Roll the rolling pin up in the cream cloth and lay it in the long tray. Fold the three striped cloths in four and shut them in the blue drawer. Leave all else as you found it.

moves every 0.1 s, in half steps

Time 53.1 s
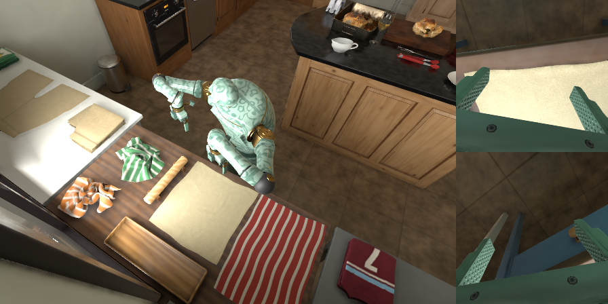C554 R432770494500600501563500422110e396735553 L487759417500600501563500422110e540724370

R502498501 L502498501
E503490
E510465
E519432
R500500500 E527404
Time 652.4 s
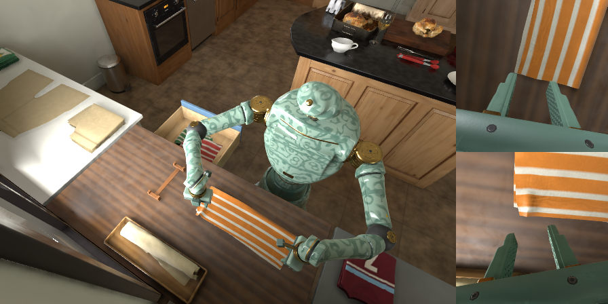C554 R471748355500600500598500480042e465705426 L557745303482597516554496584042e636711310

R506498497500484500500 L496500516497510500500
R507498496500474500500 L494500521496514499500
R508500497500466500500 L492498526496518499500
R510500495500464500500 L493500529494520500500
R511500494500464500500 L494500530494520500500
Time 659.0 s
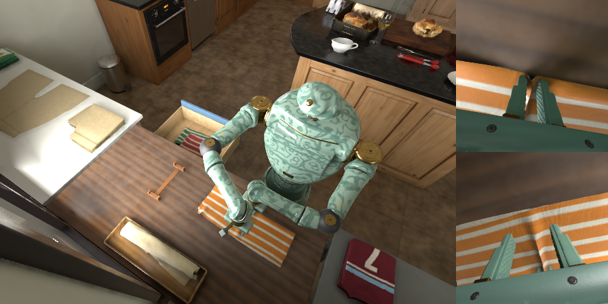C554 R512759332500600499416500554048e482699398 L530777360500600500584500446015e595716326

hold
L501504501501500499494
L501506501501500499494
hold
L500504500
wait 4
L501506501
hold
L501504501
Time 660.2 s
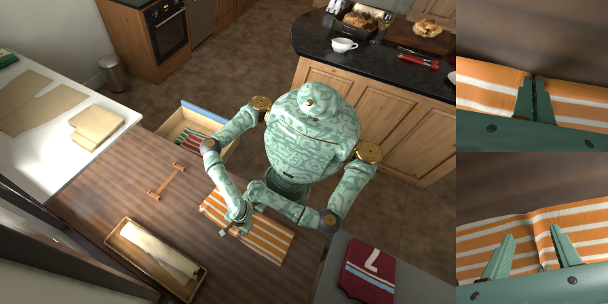C554 R512759332500600499416500554048e482699398 L530777360500600500584500446003e595716326

hold
hold
hold
L500506500
hold
hold
L501504501
hold
hold
hold
L500506500
hold
hold
L501504501
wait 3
L500506500
hold
hold
L501504501
hold
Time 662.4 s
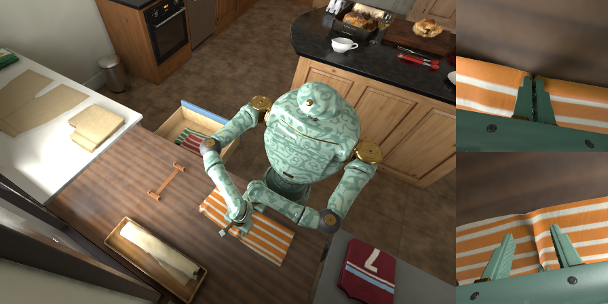C554 R512759332500600499416500554048e482699398 L530777360500600500584500446003e595716326

hold
hold
L500506500
hold
hold
L501504501
hold
hold
hold
L500506500
hold
hold
hold
L501504501
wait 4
L500506500
hold
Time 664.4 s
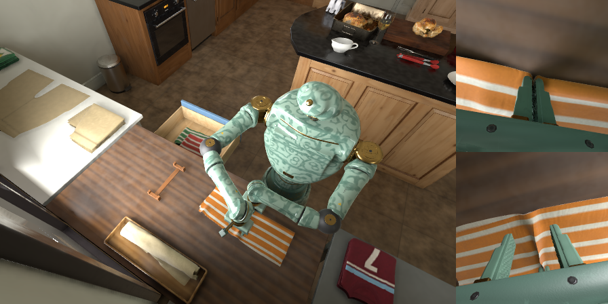C554 R512759332500600499416500554048e482699398 L530777360500600500584500446003e595716326

hold
L501504501
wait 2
L500494500
L500480500
L500464500
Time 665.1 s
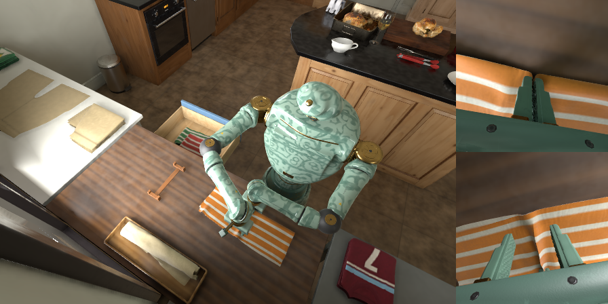C554 R512759331500600499416500554048e482699398 L530774360500600500584500445003e595715326

L501456499
L500454500
L500456500
L500464500
L500476500
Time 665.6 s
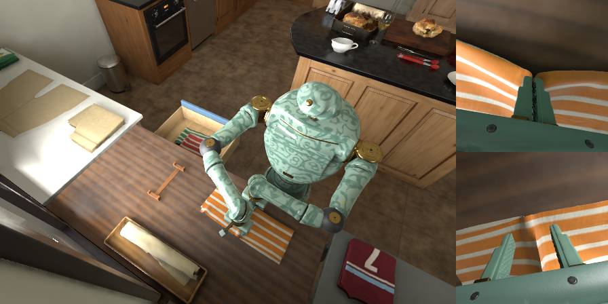C554 R512759332500600499416500555048e482699398 L530763360500600500584500445003e594708324

L500488500
L501496501
hold
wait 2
R503522503500500500504
R507546504500500500506
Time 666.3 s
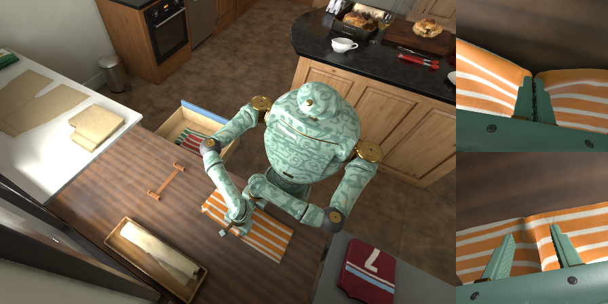C554 R512760332500600499416500555050e482700398 L530762360500600500584500445003e594707324

R509558505
R509552505
R507532504
L501498501500500503500
hold
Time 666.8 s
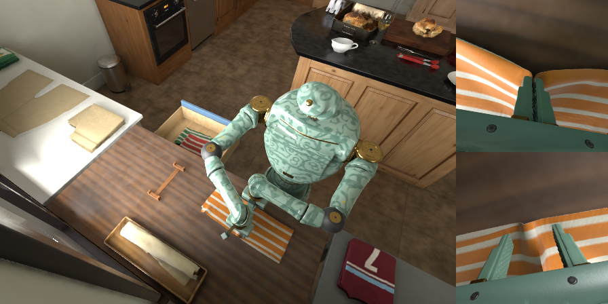C554 R514771332500600500416500554054e483706398 L530762360500600500584500446003e594707324

L500500500500500500500
hold
hold
hold
R500510503501500499497
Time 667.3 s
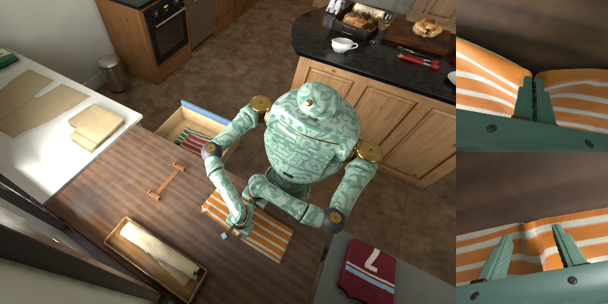C554 R514771332500600499416500554054e483706398 L530763360500600500584500446003e594707324

R497522506
R499528507501498501496
R500526506
R502516504500500500500 L501498501
hold
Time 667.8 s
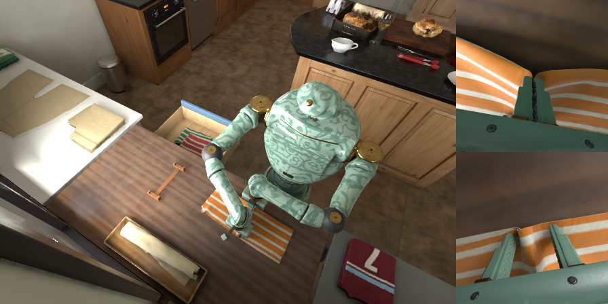C554 R514777334500600501416500554047e484709398 L530763360500600500584500446003e594707324

hold
hold
R500498500500500500493
hold
R500498500500500500497
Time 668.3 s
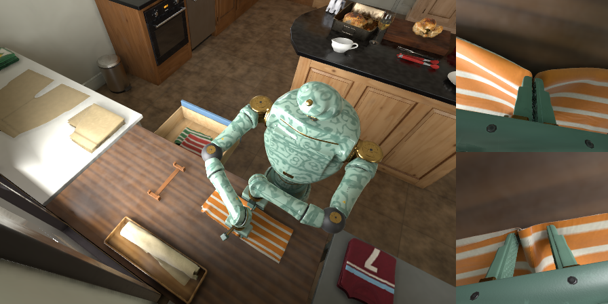C554 R513777334500600501416500554038e483709398 L530762360500600500584500446003e594707324

R501500501500500500490
hold
hold
R500498500500500500490
R500498500500500500490
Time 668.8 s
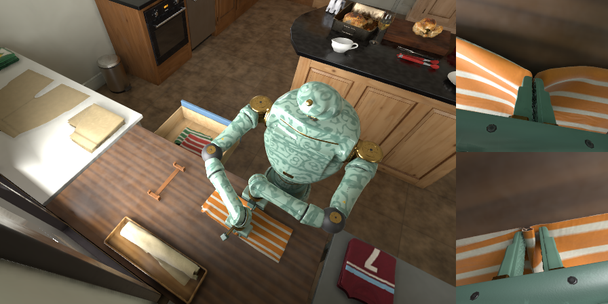C554 R513777334500600501416500554021e484709398 L530762360500600500584500446003e594707324

R501498501500500500503
hold
hold
R500500500500500500492
hold
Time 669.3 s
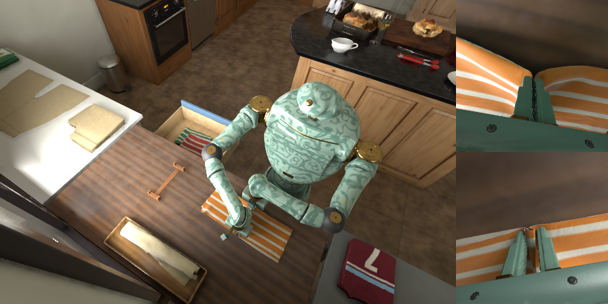C554 R513777334500600501416500554016e484709398 L530762360500600500584500446003e594707324

hold
hold
R501498501500500500492
hold
R500498500499500501495
hold
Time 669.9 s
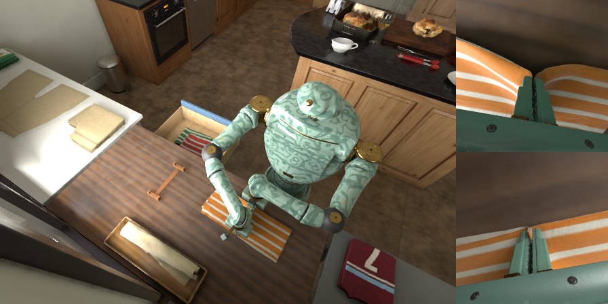C554 R514777334500600501416500554004e484709398 L530762360500600500584500446003e594707324

R501500501500500500500
hold
hold
R499486499 L501498501
R497472497 L501494501
R496458496 L501488501
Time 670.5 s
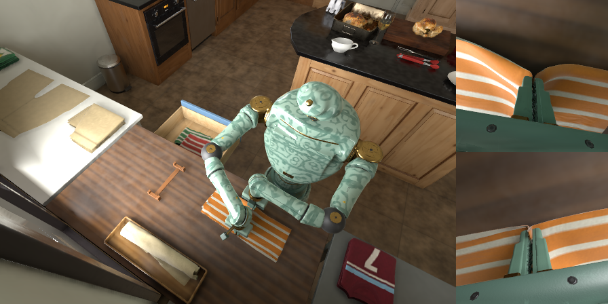C554 R513773333500600501416500554004e483708398 L530762360500600500584500446003e594707324

R498452496 L502486504
R498448496 L500482503
R499448499 L501478501
R499446499 L500472500e500488500
R500446500 L501466501e497486500
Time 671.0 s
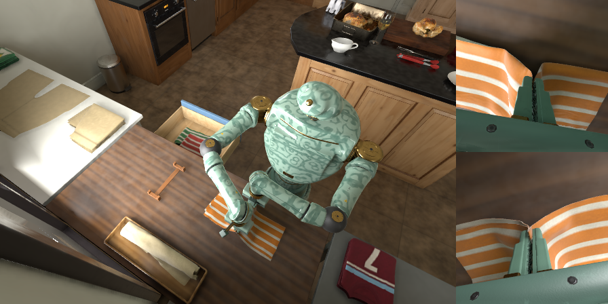C554 R512759332500600500416500554004e482699398 L530756360500600500584500445003e594704324

R501446501 L501460501e499478499
R500448500 L500458500e499474499
R500448500 L500454500e497472500
R501448501 L501454501
R501448501 L501454501
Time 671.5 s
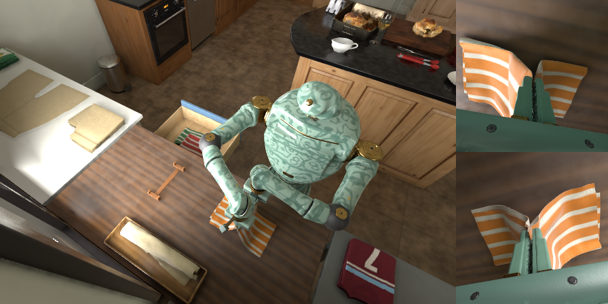C554 R512745332500600501416500554004e482691398 L530744360500600500584500445003e594697324

R501446501 L501452501
R501446501 L501452501
R500446500 L500450500
R501446499 L500448500
R503448500 L501450501
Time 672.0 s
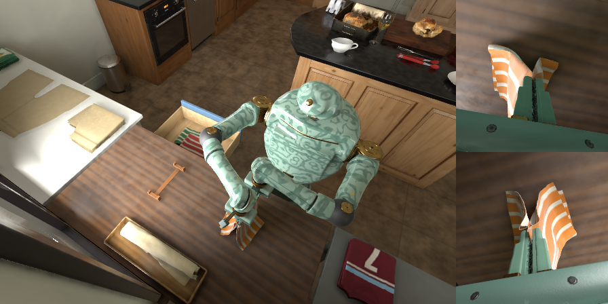C554 R512733332500600501416500554004e483682398 L530733360500600500584500445003e594688324

R501448501 L501450501
R500450503499500499500 L501448501e496470507
R500452503 L500448500e499468507
R500452500 L500448500e497468509
R503462500 L501460501
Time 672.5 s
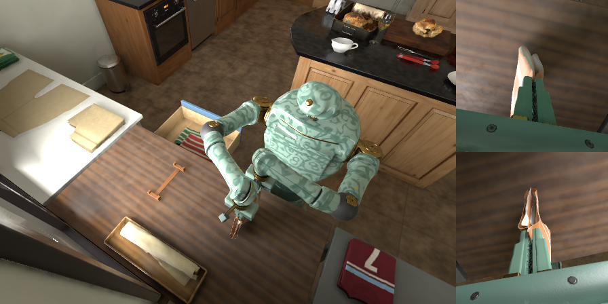C554 R512719332500600500416500554004e485674399 L530718360500600500584500445003e593679326

R501476501 L501474501
L501488501
R500496500
L500498500
L500498500
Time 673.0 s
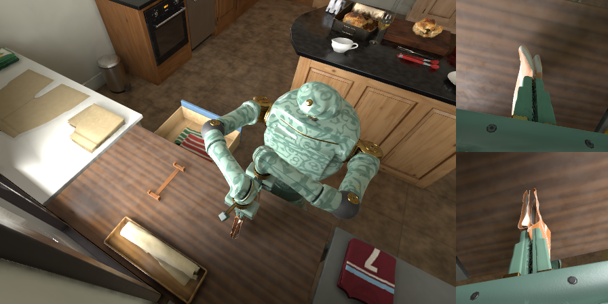C554 R512717332500600500416500554004e486672398 L531715360500600500584500445003e594677326

hold
hold
hold
hold
hold
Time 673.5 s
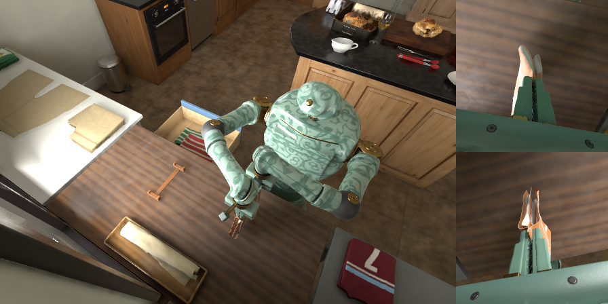C554 R512717332500600500416500554004e486672398 L531716360500600500584500445003e594677326

hold
hold
hold
hold
hold
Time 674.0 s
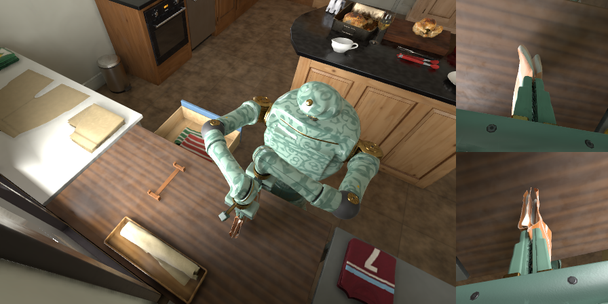C554 R512717332500600500416500554004e486672398 L530716360500600500584500445003e593677326

hold
hold
hold
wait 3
E496500
E479499
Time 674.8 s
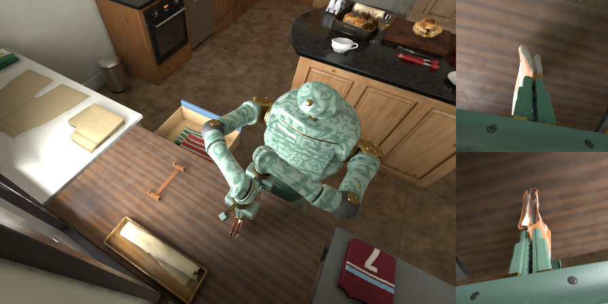C554 R512717332500600500416500554004e486672398 L530716360500600500584500445003e594677326

E450497
E417495
E386493
E364492
E351491
